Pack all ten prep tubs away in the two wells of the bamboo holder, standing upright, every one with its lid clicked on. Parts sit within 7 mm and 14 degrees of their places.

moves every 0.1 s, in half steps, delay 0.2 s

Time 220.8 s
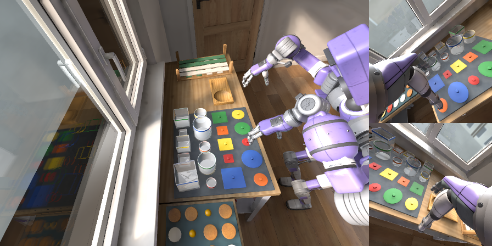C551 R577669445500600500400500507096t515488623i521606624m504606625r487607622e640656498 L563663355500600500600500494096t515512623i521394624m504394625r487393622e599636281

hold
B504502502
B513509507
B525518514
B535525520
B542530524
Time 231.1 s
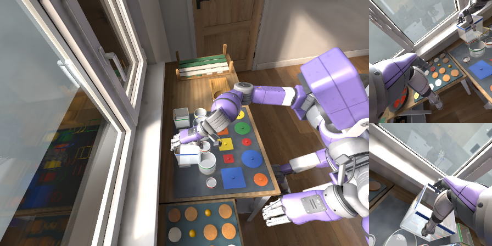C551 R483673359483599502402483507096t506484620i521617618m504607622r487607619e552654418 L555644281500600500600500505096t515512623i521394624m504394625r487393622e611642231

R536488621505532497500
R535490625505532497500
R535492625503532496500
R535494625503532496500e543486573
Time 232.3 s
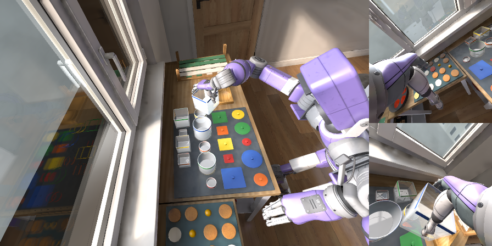C551 R505671434494599515426486566096t506484620i521617618m504607622r487607619e576651458 L555644281500600500600500505096t515512623i521394624m504394625r487393622e610642231

R535528618503530496500
R534530620503532496500
R535528618504530499500
R535528618504530499500
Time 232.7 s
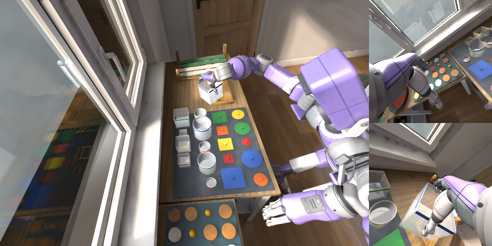C551 R513676459500598518442485580096t506484620i521617618m504607622r487607619e588655467 L555644281500600500600500505096t515512623i521394624m504394625r487393622e610642231

R535530618502530498500
R534530620502532498500
R533530618504530499500
R533530616504530499500
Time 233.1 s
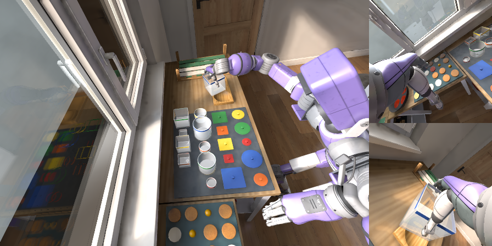C551 R521684488506598519464484592096t506484620i521617618m504607622r487606619e599658473 L555644281500600500600500505096t515512623i521394624m504394625r487393622e610642231

R534532612502528498500
R528534599502524498500
R523534584504522499500
R514530556502516498500e496498499
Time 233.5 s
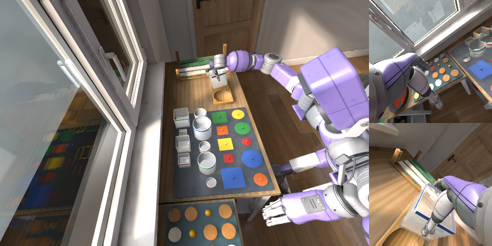C551 R528691511511598519483483597096t506484620i521617618m504607622r487606619e602660474 L555644281500600500600500505096t515512623i521394624m504394625r487393622e610642231

R509528536502510500500
R505518519
R503510507
hold
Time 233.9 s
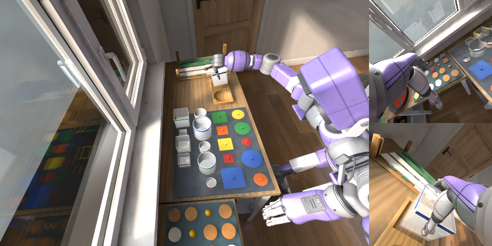C551 R531696520513597519491482598096t506484620i521617618m504607622r487606619e602660474 L555644281500600500600500505096t515512623i521394624m504394625r487393622e611642231

hold
hold
R500508498500500498500
R501514496
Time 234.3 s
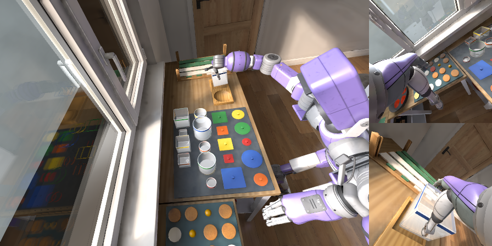C551 R531697520513597519491482598096t506484620i521617618m504607622r487606619e602660474 L555644281500600500600500505096t515512623i521394624m504394625r487393622e611642231

R499518496
R498516498
R498514500
R494512499
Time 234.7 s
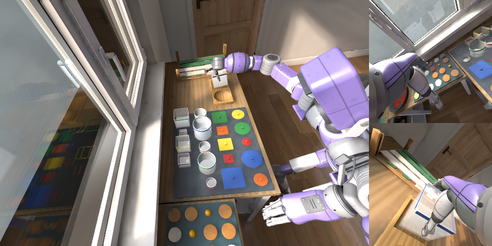C551 R531700520513597520491482598096t506484620i521617618m504607622r487606619e602661474 L555644281500600500600500505096t515512623i521394624m504394625r487393622e610642231

R490508498
R488504498
R498504500499500508500
R510508502499500514500
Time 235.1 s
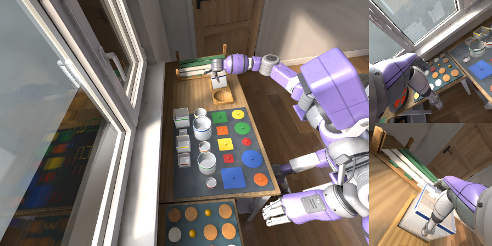C551 R529702520513597519491482598096t506484620i521617618m504607622r487606619e601661474 L555644281500600500600500505096t515512623i521394624m504394625r487393622e610642231

R518510503499500516500
R518512501499500516500
R514510499498500512500
R508508500499500506500
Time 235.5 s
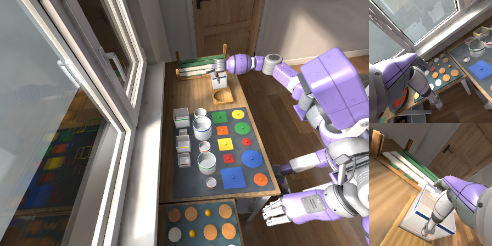C551 R531704520504598519493481598096t506484620i521617618m504607622r487606619e605662475 L555644281500600500600500505096t515512623i521394624m504394625r487393622e610642231

hold
R502504500
hold
hold
hold
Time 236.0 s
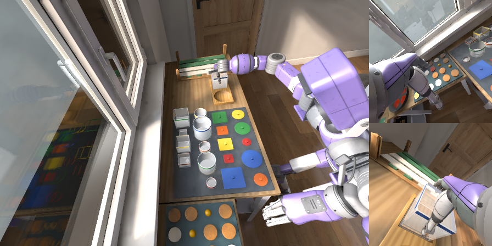C551 R532705520500598519494481598096t506484620i521617618m504607622r487607619e609662476 L555644281500600500600500505096t515512623i521394624m504394625r487393622e611642231

Rt499503501m500497500r501495501
Rt500501500m500499500r500498501
Rt500499500i500501500m500501500r500501500
R500500500t500499499i500502499m500501499r500501500
R500490500t500498499i500502498m500502499r500501500
R498474498t500498498i500503497m500502498r500502500
R495456485500496500500t500497498i500502498
R490448468500492500500i500499501
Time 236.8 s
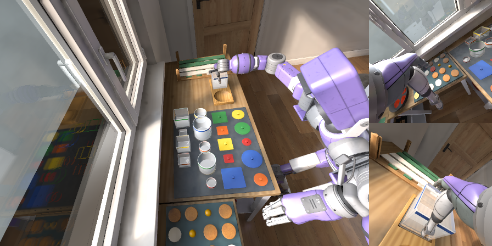C551 R532703520500598518494482598096t506481618i521619616m504610620r487610619e609661477 L555644281500600500600500505096t515512623i521394624m504394625r487393622e610642231

R482450444500484500500t501498499i500497502m500501500r500501500
R475460418500478500500t504497500m500504500r501504498
R467476394500472500500t505498500m500505500r501508495
R464490379498468500500t504499500m500505499r501506496
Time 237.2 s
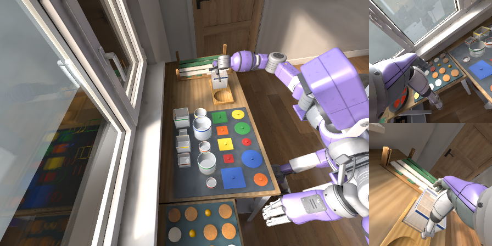C551 R529693508498598518483481597096t507478617i521617617m504612619r487612619e609660476 L555644281500600500600500505096t515512623i521394624m504394625r487393622e610642231

R463500373498468500500t503500500
R462502369498466500500t504499500
R461502371498466500500e461496489
R459502370498466500500e452494483
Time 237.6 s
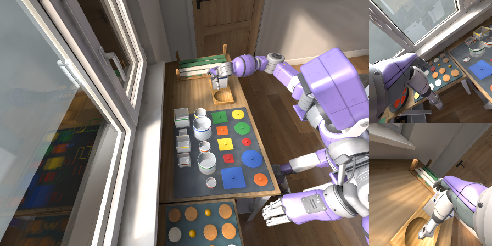C551 R521692482494598517461482590096t513477617i521617617m504617619r488618615e605660475 L555644281500600500600500505096t515512623i521394624m504394625r487393622e610642231

R460498368498464500500t501500500e449492480
R461500371498466500500e444496475
R461500371498466500500
R459500370500466500500
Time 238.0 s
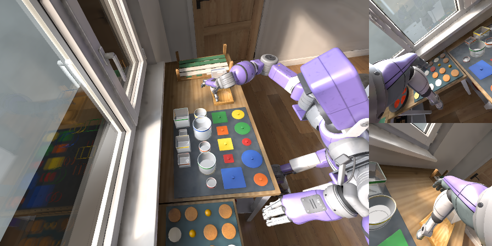C551 R513692458490598515442482579096t515476617i521617617m504617619r488618615e597659472 L555644281500600500600500505096t515512623i521394624m504394625r487393622e611642231

R461500371500466500500
R461502371498466502500
R463504383498468502500
R466508390498470500500
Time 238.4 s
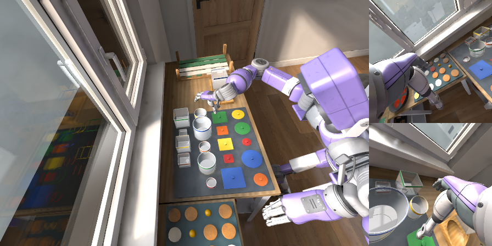C551 R504692427486598511423482561096t515476617i521617617m504617619r488618615e580659462 L555644281500600500600500505096t515512623i521394624m504394625r487393622e610642231

R475510416500478500500
R481510439500484500500
R490508468498490500500
R497506485
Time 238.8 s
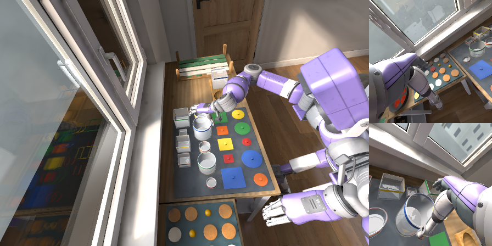C551 R498693409485598509414482547096t515476617i521617617m504617619r488618615e572660455 L555644281500600500600500505096t515512623i521394624m504394625r487393622e610642231

R499502496
hold
hold
hold
hold
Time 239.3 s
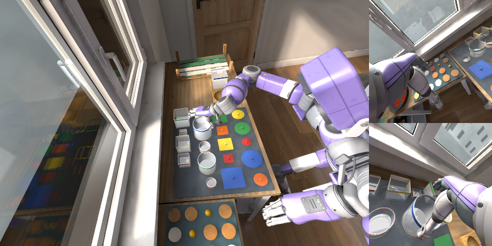C551 R497694406485599508412483545096t515476617i521617617m504617619r488618615e570661453 L555644281500600500600500505096t515512623i521394624m504394625r487393622e610642231

R500512500
R500524500
R500534500
R500536500
R500534498
